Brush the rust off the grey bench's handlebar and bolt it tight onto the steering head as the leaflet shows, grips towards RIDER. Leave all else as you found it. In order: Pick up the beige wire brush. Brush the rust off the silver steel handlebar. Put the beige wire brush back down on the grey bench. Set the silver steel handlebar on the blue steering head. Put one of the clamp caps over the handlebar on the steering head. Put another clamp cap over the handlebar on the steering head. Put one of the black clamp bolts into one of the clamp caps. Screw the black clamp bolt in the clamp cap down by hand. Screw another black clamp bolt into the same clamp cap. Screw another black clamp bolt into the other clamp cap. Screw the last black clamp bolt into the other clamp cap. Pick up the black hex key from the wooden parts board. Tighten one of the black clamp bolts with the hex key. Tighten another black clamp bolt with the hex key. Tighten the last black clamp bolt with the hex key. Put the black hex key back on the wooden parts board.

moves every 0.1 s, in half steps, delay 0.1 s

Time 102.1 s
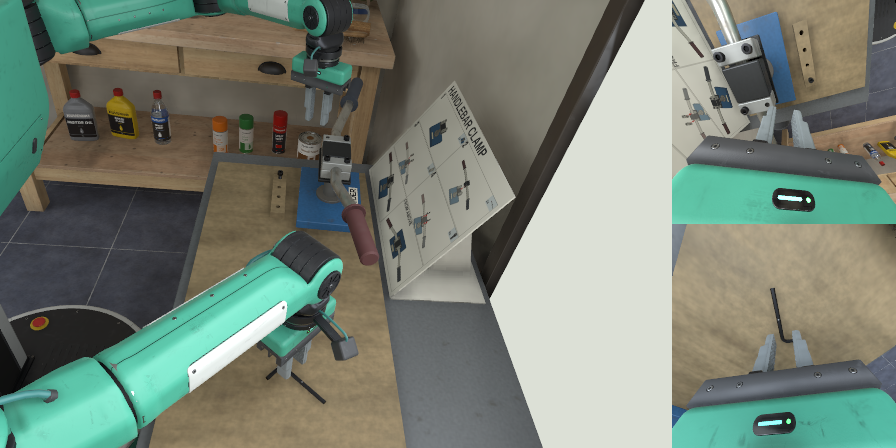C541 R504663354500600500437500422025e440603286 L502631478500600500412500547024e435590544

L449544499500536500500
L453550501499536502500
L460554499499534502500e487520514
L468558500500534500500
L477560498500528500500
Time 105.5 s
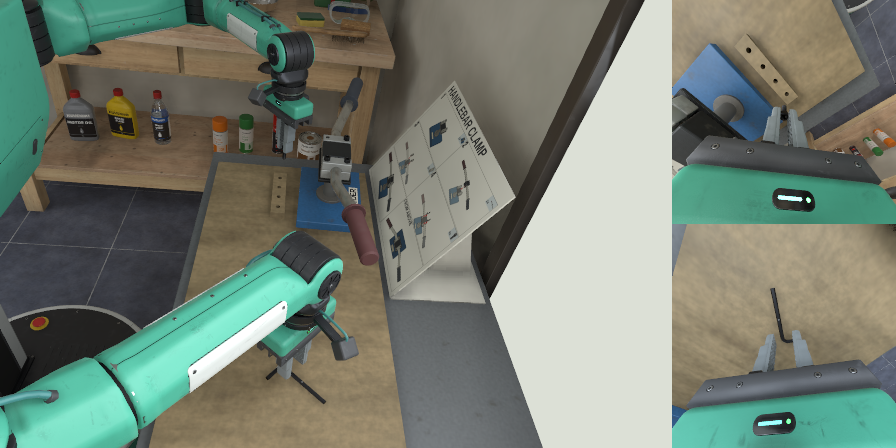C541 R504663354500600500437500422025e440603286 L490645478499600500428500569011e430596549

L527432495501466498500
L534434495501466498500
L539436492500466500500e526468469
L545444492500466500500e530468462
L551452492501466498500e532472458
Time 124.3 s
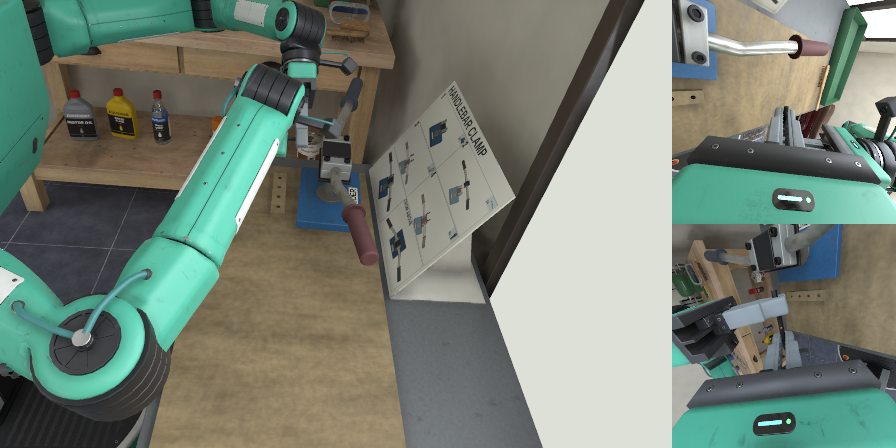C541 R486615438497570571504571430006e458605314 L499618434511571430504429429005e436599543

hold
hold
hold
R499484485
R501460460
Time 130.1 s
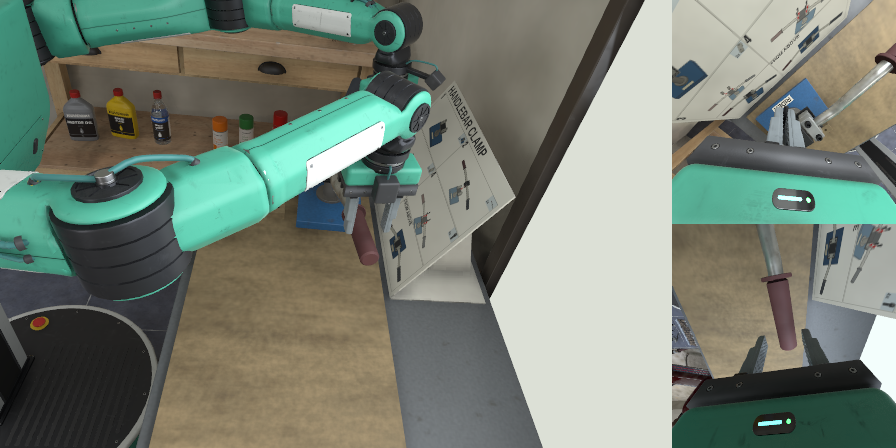C541 R528627396500600500598500521051e461578330 L538626458507600495424502435005e454583508

hold
hold
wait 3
R499520502498502499500
R503542503
R503546503
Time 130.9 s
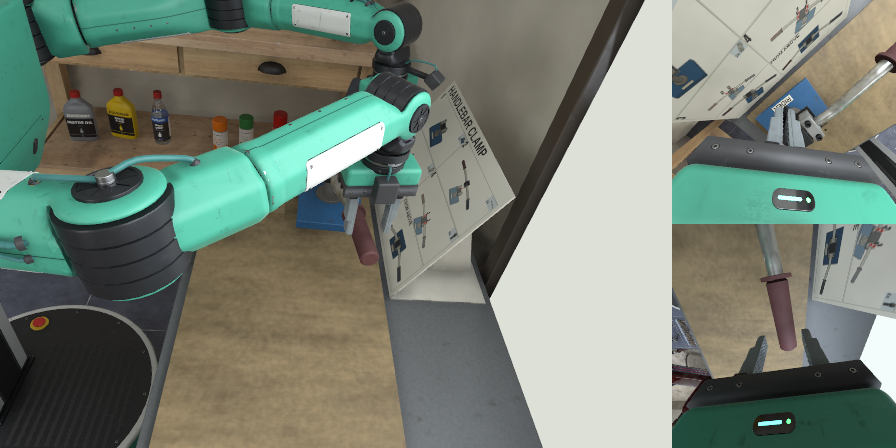C541 R528630397500600500598500520051e461580331 L538626458507600495424502435005e454583508

R500538500
R496534501
R496532501
R498518499
hold
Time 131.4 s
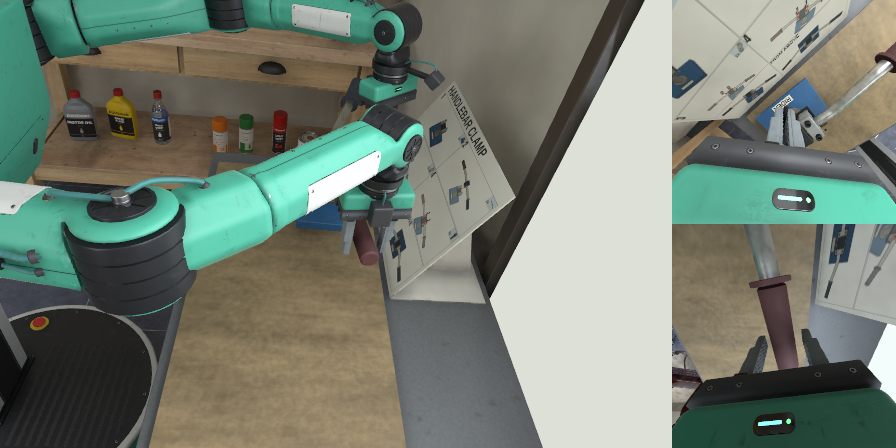C541 R529640397500600500598500520051e462585330 L538626458507600495424502435005e454583508

hold
R496498501500500500460
R496498501500500500460
R498498499500500500460
R498498499500500500469
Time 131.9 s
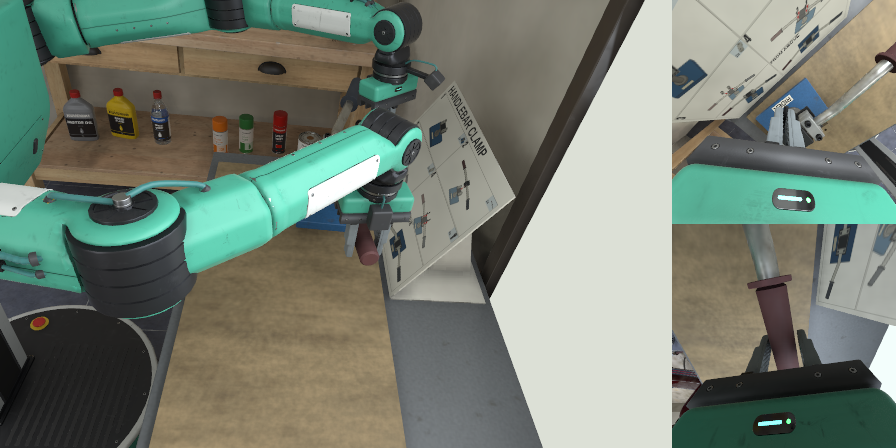C541 R528641397500600499598500520031e462585330 L538626458507600495424502435005e454583508

hold
hold
L486504516492498493500
L474506533483496483500
L474502533479498482500e463520589
L481496519480500485500e469516563
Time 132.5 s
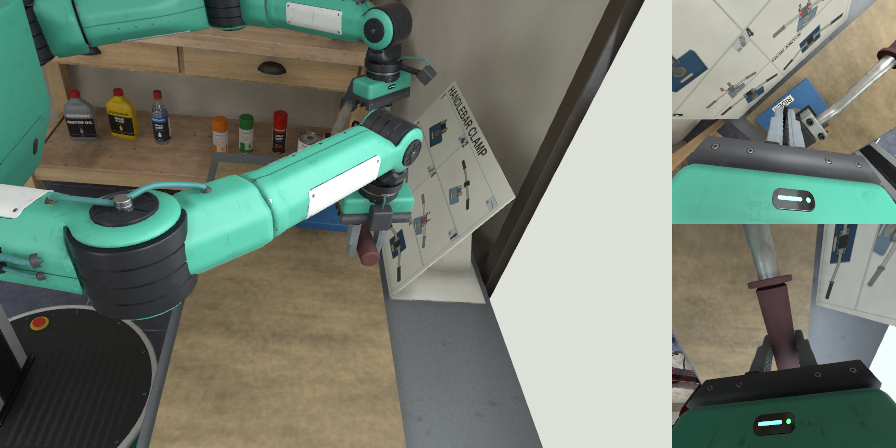C541 R529641397500600499598500520032e462585330 L535627462515598487426502433005e448586523

L490498505489500490500
L496504501
hold
L496502499
L497502501
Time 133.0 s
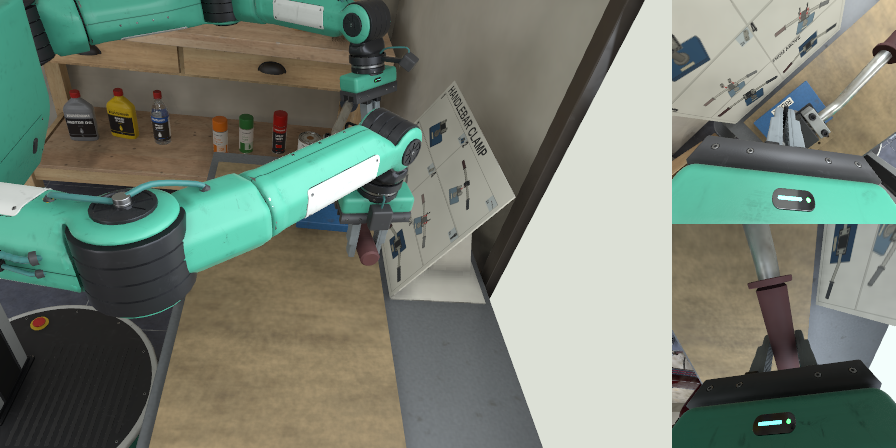C541 R529641397500600499598500520032e462585330 L533627463520596480426502433005e446587528

hold
L500510500508500507500
L503518497516500514500
L503522492521500520500
L500518494519500517500
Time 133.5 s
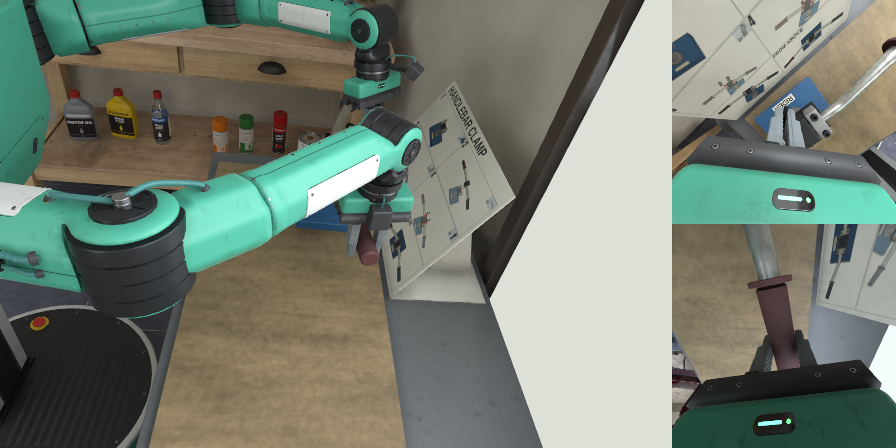C541 R529641397500600500598500520032e462585330 L534631463511599490426501433005e450587520

L496508494511500510500
L490500492
hold
L493498495
hold
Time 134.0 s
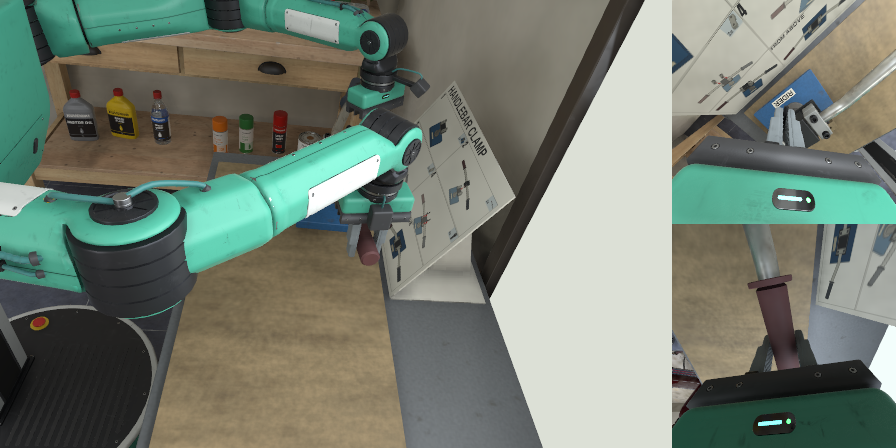C541 R529641397500600499598500520032e462585330 L533632462507600495425502434005e451586516

hold
L486498491500512500500
L477500486500528500500
L472500484499534502500
L471500486497534501500e497504508
L469500487497536501500e497500508
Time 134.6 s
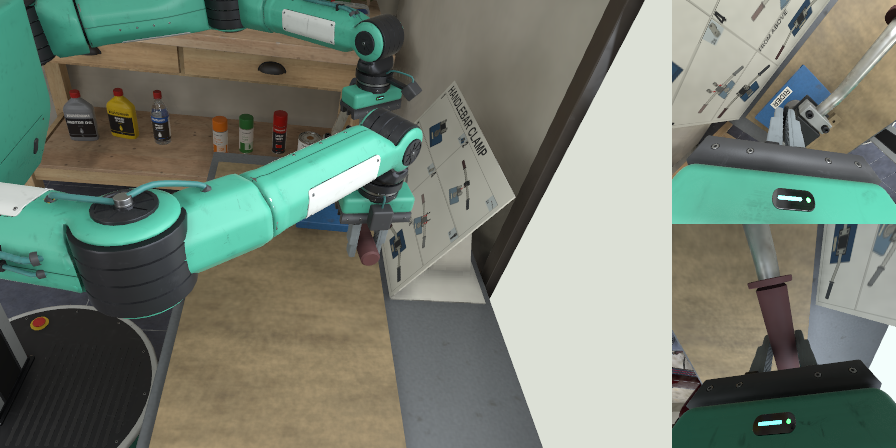C541 R529641397500600500598500520032e462584330 L530632460506600495413503451005e450586518

L468500489499536504500
L467500491499536504500
L467498493499534502500
L463498496499536502500
L463500498499536504500
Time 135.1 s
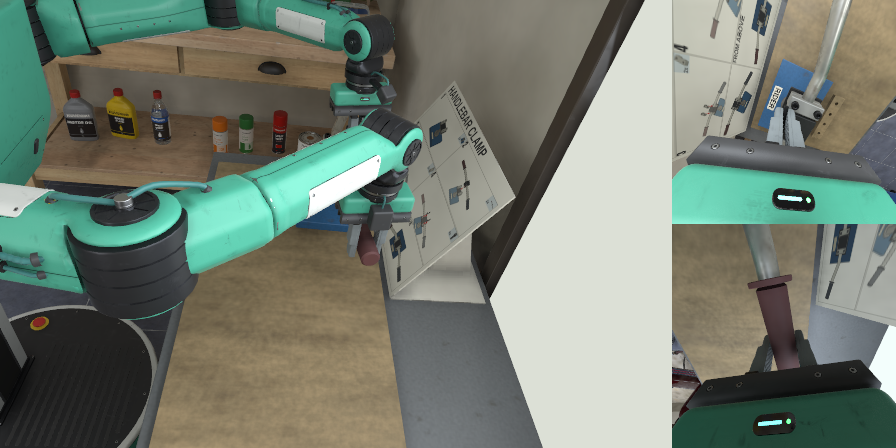C541 R529641397500600500598500521032e462585330 L524632458504600493401503484005e449587522

L464500500499536504500
L463500502501536504500
L463500504501536504500
L461500508501536504500e494502513
L463500510501536504500e494500513
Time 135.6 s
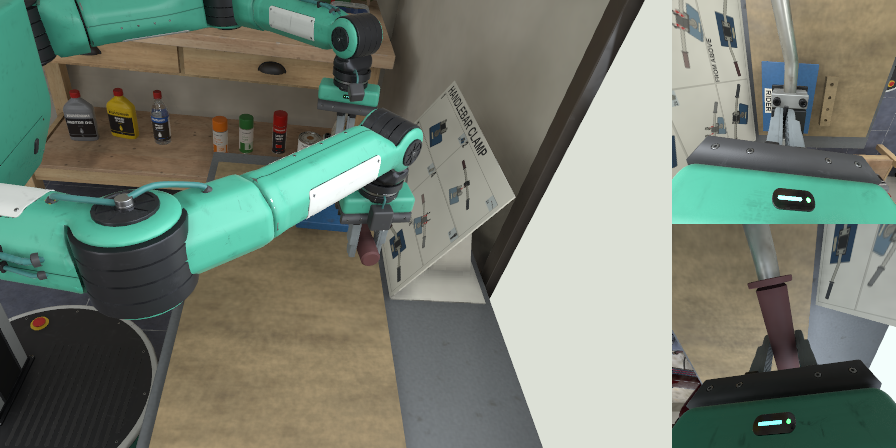C541 R529641397500600500598500521032e462584330 L518632458502600492402503518005e447588526

L464500513501536504500
L463500515501536503500
L464500517503538503500
L466500520502538505500
L467500522502536505500
